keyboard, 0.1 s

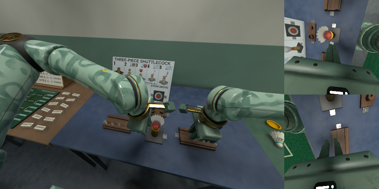R 206 383 186, -7 99 8, 15 -7 99, 16. L 25 330 205, 27 93 24, -30 32 -90, 0. Base. Camera 1354, 0 66 75, 100 0 0

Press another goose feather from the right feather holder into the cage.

R> d10 f8 s1 k1 e1 L> d3 f5 w2
